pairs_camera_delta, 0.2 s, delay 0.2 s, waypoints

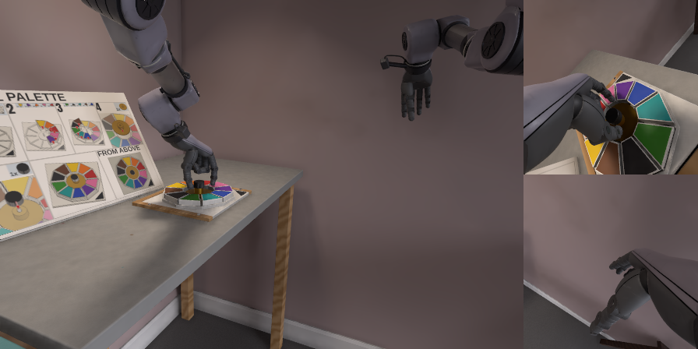R 431 -174 921, 12 97 23, 33 -26 91, 96, tips 15 -12 123, 26 105 124, 5 106 125, -16 106 122, -40 102 103. L -166 21 838, -5 97 26, -65 17 -75, 29, tips 14 -20 124, 24 -86 126, 5 -43 74, -11 -40 66, -27 -37 59. Base. Camera 286, 5 -97 -25

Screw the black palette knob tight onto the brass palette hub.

L: position x=+1 y=+0 z=-1 rotation rx=+0.1 ry=-0.3 rz=-0.1 grip=-8 thumb thumb_x=+0 thumb_y=-1 thumb_z=+0 index index_x=-1 index_y=+14 index_z=-1 middle middle_x=+0 middle_y=+0 middle_z=+0 ring ring_x=+0 ring_y=+0 ring_z=-1 little little_x=+0 little_y=+0 little_z=+0 | base forward=+0 left=+0 turn_left=+0.0
